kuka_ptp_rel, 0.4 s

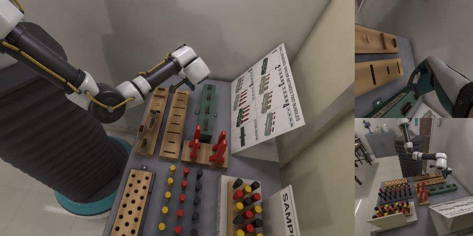R joints 17 24 81 57 -73 -88, 518 -317 75, 36 -10 -93, 27 96 0, 10, tips 16 28 124, 15 62 126, 6 45 62, -10 42 56, -22 41 51. Torso joints 450. Base. Camera 14 -706 704, 43 39 -81, 70 -71 3

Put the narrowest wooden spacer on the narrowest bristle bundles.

PTP_REL {A1 7.52, A2 -3.82, A3 -11.11, A4 -11.20, A5 9.86, A6 11.84}
GRIP(0.0)
